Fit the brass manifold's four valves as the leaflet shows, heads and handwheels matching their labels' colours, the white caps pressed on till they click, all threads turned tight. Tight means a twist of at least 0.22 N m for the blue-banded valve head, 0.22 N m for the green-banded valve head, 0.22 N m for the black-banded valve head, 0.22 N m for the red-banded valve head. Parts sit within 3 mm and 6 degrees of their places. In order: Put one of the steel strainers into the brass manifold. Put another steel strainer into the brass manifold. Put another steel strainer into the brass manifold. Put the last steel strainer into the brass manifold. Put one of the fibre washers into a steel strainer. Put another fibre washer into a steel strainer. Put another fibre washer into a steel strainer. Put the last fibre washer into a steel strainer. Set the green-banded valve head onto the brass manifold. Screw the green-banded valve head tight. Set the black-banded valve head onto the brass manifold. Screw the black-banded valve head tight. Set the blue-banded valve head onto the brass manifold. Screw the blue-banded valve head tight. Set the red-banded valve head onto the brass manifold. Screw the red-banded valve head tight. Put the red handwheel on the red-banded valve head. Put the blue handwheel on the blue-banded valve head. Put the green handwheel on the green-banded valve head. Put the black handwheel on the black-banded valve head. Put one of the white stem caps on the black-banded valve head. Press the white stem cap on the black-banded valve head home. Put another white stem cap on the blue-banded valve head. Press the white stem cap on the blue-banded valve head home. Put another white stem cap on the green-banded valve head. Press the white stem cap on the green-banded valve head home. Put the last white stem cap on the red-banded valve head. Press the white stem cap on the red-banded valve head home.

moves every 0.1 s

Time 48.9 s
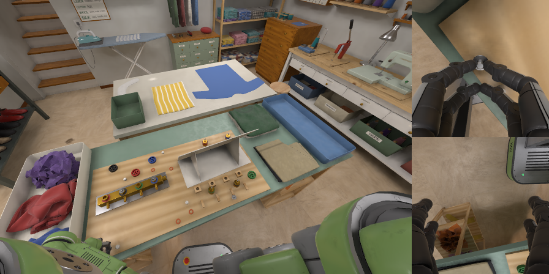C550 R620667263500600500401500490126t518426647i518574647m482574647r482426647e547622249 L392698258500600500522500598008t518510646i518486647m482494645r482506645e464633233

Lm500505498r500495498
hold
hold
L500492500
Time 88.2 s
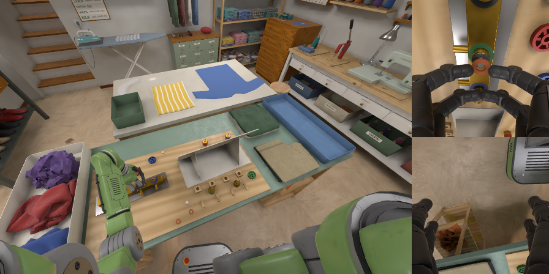C550 R620667263500600500401500490126t518426647i518574647m482574647r482426647e547622249 L415685332519598509458500591017t518517631i518484631m482495630r482508630e438638259

L500509499
L500506499
hold
hold
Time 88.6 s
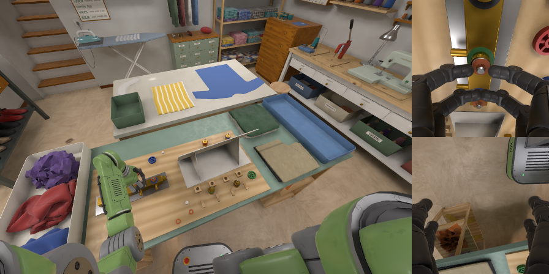C550 R620667263500600500401500490126t518426647i518574647m482574647r482426647e547622249 L415689332519598509458500591017t518517631i518484631m482495630r482508630e438639259

hold
Lt500498499i500503499m500501499r500498499
Lt500499500i500500501m500501500r500499500
Lt500501500i500499500m500499500r500501500
Lt500502500i500498500m500498500r500502500
Lt500503500i500497500m500498500r500503500
Lt500504500i500496500m500497500r500503500
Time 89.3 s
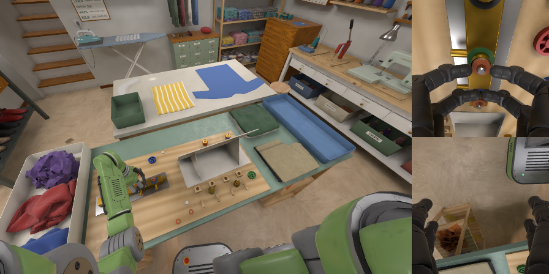C550 R620667263500600500401500490126t518426647i518574647m482574647r482426647e547622249 L415689332519598509458500591022t518519631i518482631m482493631r482510631e438639259

L500499499t500507500i500492500m500487500r500512500
Lt500507501i500492500m500483500r500514500
Lt500503500i500495499
Li500499499
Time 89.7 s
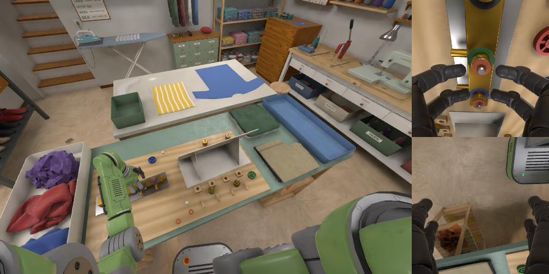C550 R620667263500600500401500490126t518426647i518574647m482574647r482426647e547622249 L415689332519598509458500591035t518526631i518474631m482477631r482523631e438639258

hold
Li500501500
hold
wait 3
L500491499
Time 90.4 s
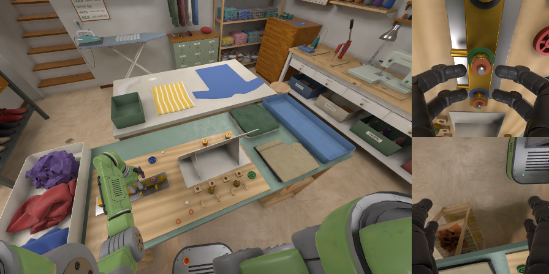C550 R620667263500600500401500490126t518426647i518574647m482574647r482426647e547622249 L415688331519598508458500591034t518525631i518475631m482475631r482524631e438639258

L503483499
L516484498499498501500
L530490495498495501500
L541497491498493502500
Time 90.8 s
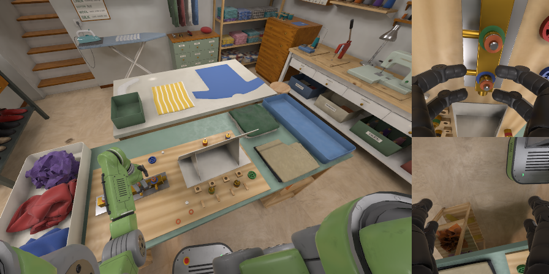C550 R620667263500600500401500490126t518426647i518574647m482574647r482426647e547622248 L424683330517598508453501588034t518525631i518475631m482475631r482524631e441638257

L547502486497492503500
L548506481496492503500
L546508477497491503500
L544510473497491503500
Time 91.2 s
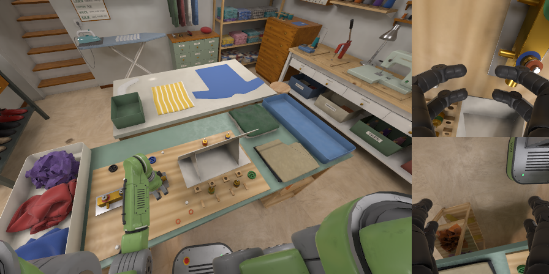C550 R620667263500600500401500490126t518426647i518574647m482574647r482426647e546622249 L444686322510599505442501581034t518525631i518475631m482475631r482524631e447641246

L541510469497491503500
L539511466497491503500
L535511464497491503500
L531511461497491503500
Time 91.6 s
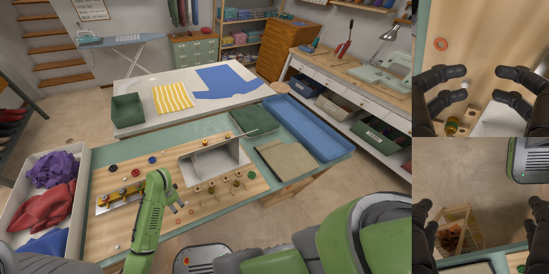C550 R620667263500600500401500490126t518426647i518574647m482574647r482426647e547622249 L461690307503600502431500572034t518525631i518475631m482475631r482524631e448643233

L527510460498492503500
L520508466498495502500
L512506475
L505503487499499499500
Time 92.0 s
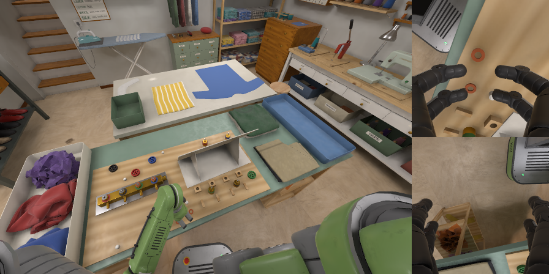C550 R620667263500600500401500490126t518426647i518574647m482574647r482426647e547622249 L468693294499600500427499568034t518525631i518475631m482475631r482524631e443642223

hold
hold
hold
hold
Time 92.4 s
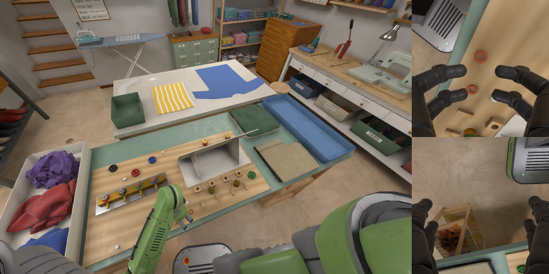C550 R620667263500600500401500490126t518426647i518574647m482574647r482426647e547622249 L468693294500600500426500567034t518525631i518475631m482475631r482524631e443642222

hold
L500501500
hold
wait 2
L499509499
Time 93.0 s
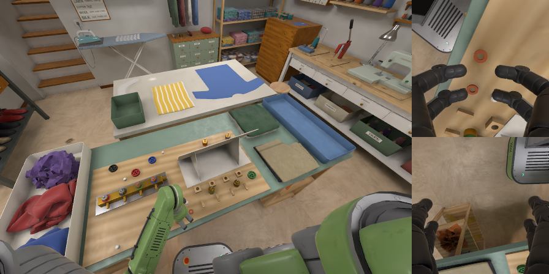C550 R620667263500600500401500490126t518426647i518574647m482574647r482426647e547622249 L468694294500600500426500567034t518525631i518475631m482475631r482524631e443642223

L498518499
L499521499
L500520500
L500517500
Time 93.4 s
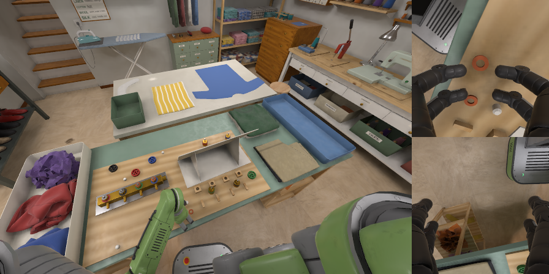C550 R620667263500600500401500490126t518426647i518574647m482574647r482426647e547622249 L468702294500600500426500568034t518525631i518475631m482475631r482524631e442643222

L499513500
L499506500
hold
L500501499
hold
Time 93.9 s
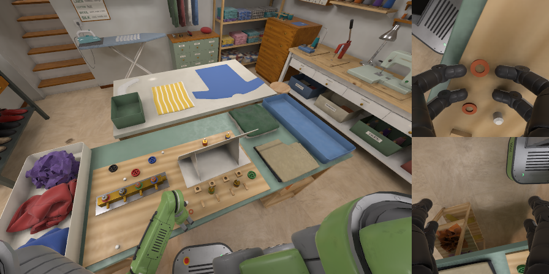C550 R620667263500600500401500490126t518426647i518574647m482574647r482426647e547622249 L468705294500600500426500567033t518525631i518476630m482476631r482524631e442644222

Lt500497500i500503500m500503500r500497500
Lt500495500i500505500m500505500r500495500
Lt500495500
Li500505500m500505500r500495500
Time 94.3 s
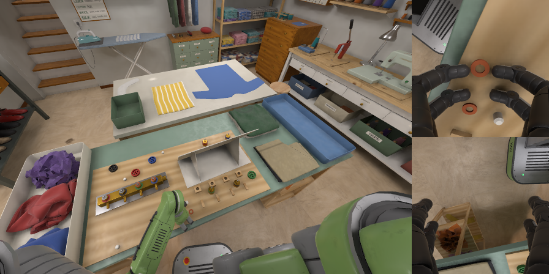C550 R620667263500600500401500490126t518426647i518574647m482574647r482426647e547622249 L468705294500600500426500567025t518521631i518480630m482480630r482520630e442644222

Lt500498500i500505500m500505500r500495500
Lt500498500i500505500m500505500r500495500
Lt500497500i500505500m500505500r500495500
Lt500496500i500505500m500505500r500495500
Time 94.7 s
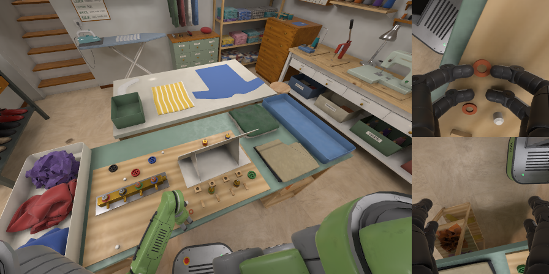C550 R620667263500600500401500490126t518426647i518574647m482574647r482426647e547622249 L468705294500600500426500567018t518519631i518484631m482485630r482514631e442644222

Lt500501500i500499500m500505500r500495500
Li500499500m500505500r500495500
Lm500505500r500495500
Lm500505500r500495500
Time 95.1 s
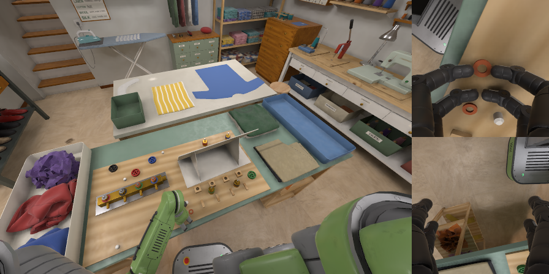C550 R620667263500600500401500490126t518426647i518574647m482574647r482426647e547622249 L468705294500600500426500568019t518520630i518484630m482491630r482509630e442644222

Lm500505500r500495500
Lt500497500i500502500m500501500r500499500
Lt500494499i500505498m500504498r500496498
Lt500493498i500507497m500505497r500495497
hold
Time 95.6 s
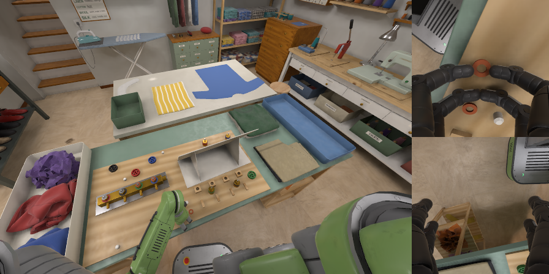C550 R620667263500600500401500490126t518426647i518574647m482574647r482426647e547622249 L468705294500600500426500567017t518518631i518484630m482494630r482506630e442644222

hold
L499496499
L498490500
L492482507
